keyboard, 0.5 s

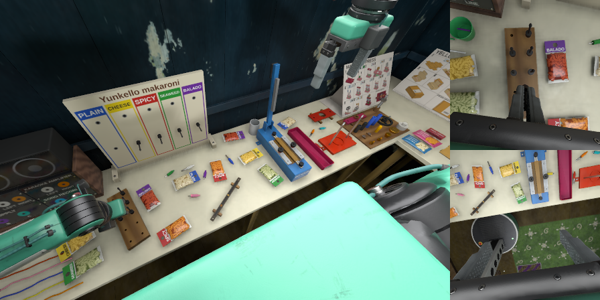R 268 227 415, 0 100 0, 90 0 44, 110. L -355 615 222, -16 92 35, 90 0 43, 5. Base. Camera 747, 1 78 63, 100 -1 0

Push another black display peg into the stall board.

L> a5 r10 w31 i19 j9 x5
